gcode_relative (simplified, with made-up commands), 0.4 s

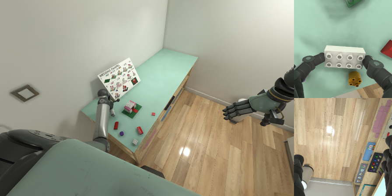R 491 -317 399, 0 0 -100, 0 100 0, 126, tips 0 -75 145, 23 74 147, 0 74 147, -23 74 147. L 474 485 57, 0 1 -100, -71 -70 -1, 57, tips 0 40 145, 23 -86 141, 0 -34 146, -23 -86 142. Base. Head 20 49. Camera 128 26 800, 62 22 -76, 34 -94 0

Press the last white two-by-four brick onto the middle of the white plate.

T2 G91 G1 X2.3 Y-1.1 Z1.5 A0.0 B0.0 C0.5 S42.3
T2 M100 (thumb) 0.0 0.9 0.0
T2 M100 (index) 0.0 4.8 2.3
T2 M100 (middle) 0.0 -1.0 1.0
T2 M100 (ring) 0.0 3.2 1.5
